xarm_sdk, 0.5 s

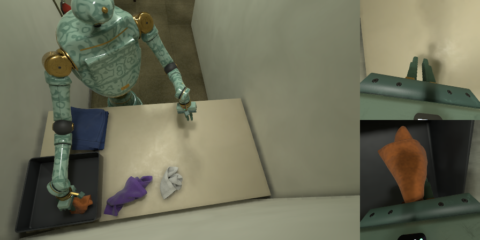R 506 -622 48, 37 -27 -89, 73 -51 46, 14. L 561 182 179, 43 4 -90, -67 -65 -35, 13. Base. Camera 807 -260 1186, -25 35 -90, 67 74 10
right.set_servo_cartesian([506.1, -622.0, 48.3, 152.7, 0.4, 55.0])
right.set_gripper_position(107)
left.set_servo_cartesian([561.0, 181.8, 179.3, -158.7, -14.6, -51.5])
left.set_gripper_position(99)
base.move(0.0, 0.0, 0.0)

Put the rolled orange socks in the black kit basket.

right.set_servo_cartesian([525.2, -635.8, 29.7, 154.5, 0.3, 54.8])
right.set_gripper_position(74)
left.set_servo_cartesian([561.1, 182.0, 179.2, -158.7, -14.6, -51.5])
base.move(-0.1, -0.2, 0.0)
